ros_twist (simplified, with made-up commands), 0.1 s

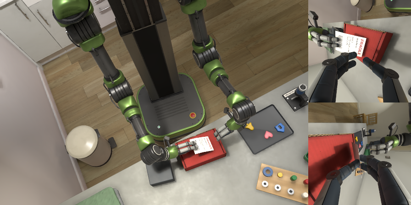R 553 40 966, -4 94 -33, -1 33 94, 0, tips 0 -6 145, 12 6 147, -12 7 147. L 547 175 974, 12 -69 -71, -13 70 -70, 14, tips 0 16 145, 12 -15 147, -12 -15 146. Base. Camera 905 1 2394, -41 -5 -91, 28 94 -17

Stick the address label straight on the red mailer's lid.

right_twist: {linear: {x: 0.002, y: -0.029, z: -0.067}, angular: {x: -0.44, y: -0.01, z: 0.01}}
right_gripper: {position: 0.000}
right_thumb: {thumb_x: 0.000, thumb_y: 0.000, thumb_z: 0.000}
right_index: {index_x: 0.000, index_y: 0.000, index_z: 0.000}
right_middle: {middle_x: 0.000, middle_y: 0.000, middle_z: 0.000}
left_twist: {linear: {x: 0.000, y: 0.000, z: 0.000}, angular: {x: 0.00, y: 0.00, z: 0.00}}
left_gripper: {position: 0.014}
left_thumb: {thumb_x: 0.000, thumb_y: 0.000, thumb_z: 0.000}
left_index: {index_x: 0.000, index_y: 0.000, index_z: 0.000}
left_middle: {middle_x: 0.000, middle_y: 0.000, middle_z: 0.000}
cmd_vel: {linear: {x: 0.000, y: 0.000}, angular: {z: 0.00}}
